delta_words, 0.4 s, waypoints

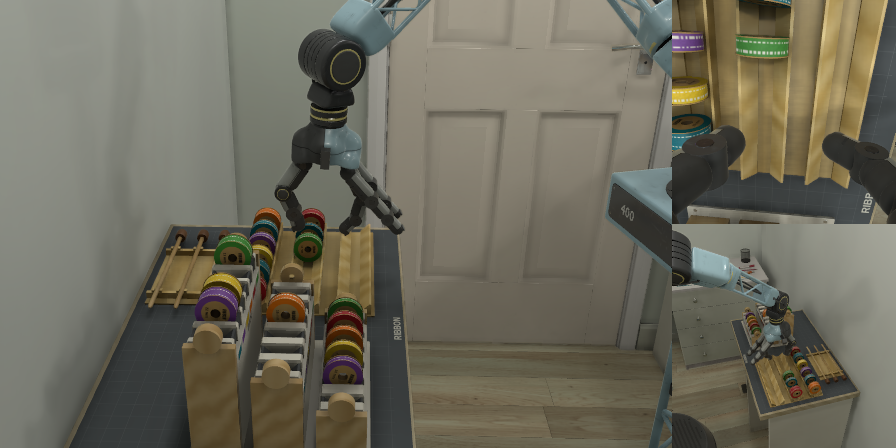R -22 611 1247, -6 100 0, 100 6 -3, 57, tips 0 -41 176, 30 123 158, 0 39 178, -30 125 157. Base. Camera 727, 0 44 90, 100 0 0

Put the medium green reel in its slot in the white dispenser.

R left 25 down 32 away 64 tipright 3 open 1i500502498m500500500r500500500 B500500500
